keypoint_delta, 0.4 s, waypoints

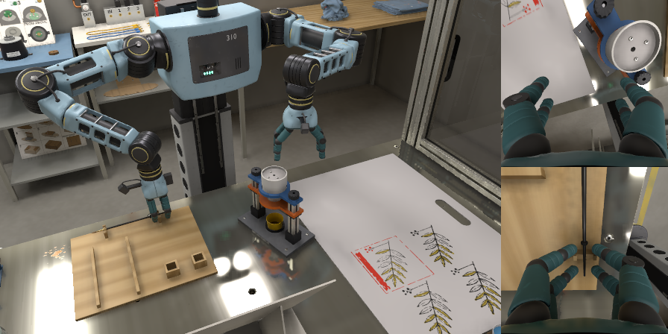R -290 761 878, 0 100 0, -39 0 92, 20, tips 19 -18 131, 19 18 131, -19 18 131, -19 -18 131. L 105 575 891, 0 100 0, -100 0 -3, 100, tips 18 58 131, 19 -58 131, -19 -57 131, -19 58 131. Base. Camera 794, -2 57 82, 100 4 0

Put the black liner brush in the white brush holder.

R500500500496500509504500490t500505500i500495500m500495500r500505500 L500500500495500499504500500t500500500i500500500m500500500r500500500 B500500500
